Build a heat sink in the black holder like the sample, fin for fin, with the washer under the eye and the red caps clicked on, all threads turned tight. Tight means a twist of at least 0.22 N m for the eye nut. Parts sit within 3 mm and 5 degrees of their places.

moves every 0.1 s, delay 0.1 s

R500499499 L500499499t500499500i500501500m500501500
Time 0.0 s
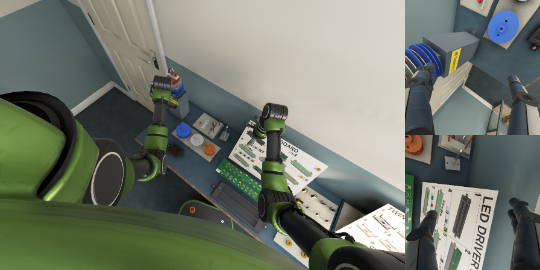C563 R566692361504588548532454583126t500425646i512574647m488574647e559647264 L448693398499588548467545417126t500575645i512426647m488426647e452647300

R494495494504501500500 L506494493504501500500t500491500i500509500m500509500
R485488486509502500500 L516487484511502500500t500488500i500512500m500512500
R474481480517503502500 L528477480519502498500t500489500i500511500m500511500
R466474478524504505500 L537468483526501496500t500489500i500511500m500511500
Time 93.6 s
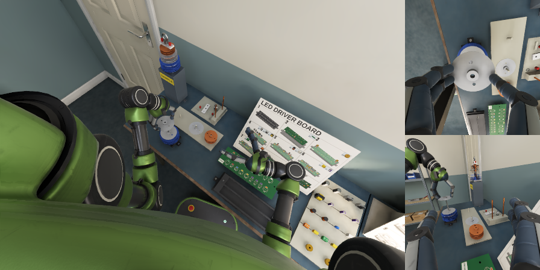C562 R533655328437500578578500563126t500425646i512574647m488574647e549652216 L454666358500600500577500564063t500539645i512459647m488459647e450653272

L500510499
L500516499
L500522499
L500519499
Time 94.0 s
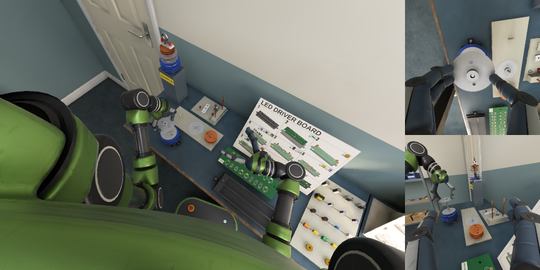C562 R533655328437500578578500563126t500425646i512574647m488574647e549652216 L453669358499600501577500564063t500539645i512459647m488459647e450653270

hold
hold
hold
hold
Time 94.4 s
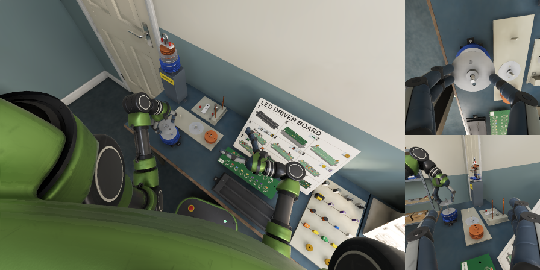C562 R533655328437500578578500563126t500425646i512574647m488574647e549652216 L453673358499600501577500564063t500539645i512459647m488459647e451653268

hold
L500509499
L500519499
L500529498
L500533498
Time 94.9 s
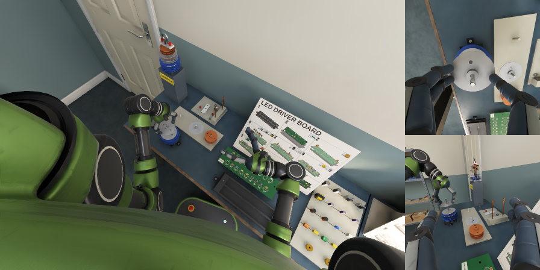C562 R533655328437500578578500563126t500425646i512574647m488574647e549652216 L453677358499600501577500564063t500539645i512459647m488459647e451653267

L500529499
L500522499
L500513499
hold
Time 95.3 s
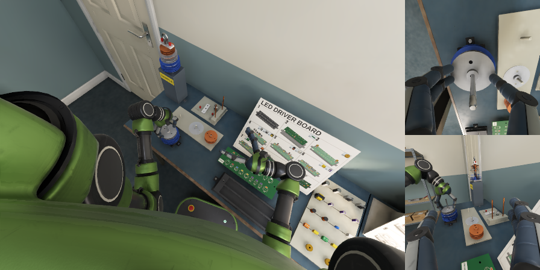C562 R533655328437500578578500563126t500425646i512574647m488574647e549652216 L454685358499600501577500564063t500539645i512459647m488459647e451653264

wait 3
Lt500497500i500504500m500503500
Lt500503500i500499500m500498500
Lt500507500i500496500m500495500
Lt500508500i500495500m500494500
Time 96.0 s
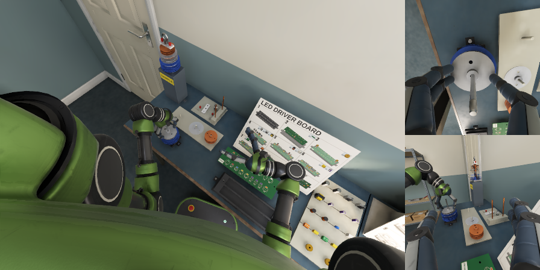C562 R533655328437500578578500563126t500425646i512574647m488574647e549652216 L453686358499600501577500564064t500540645i512459647m488459647e451653263

Lt500508500m500494500
Lt500505500
Lm500499500
Lt500499500m500501500
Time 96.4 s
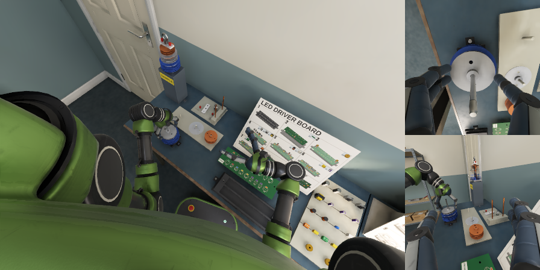C562 R533655328437500578578500563126t500425646i512574647m488574647e549652216 L454686358499600501577500564078t500549645i512454647m488453647e451653263

hold
L501497498
L506490494
L514483489
L529481484
L544483481
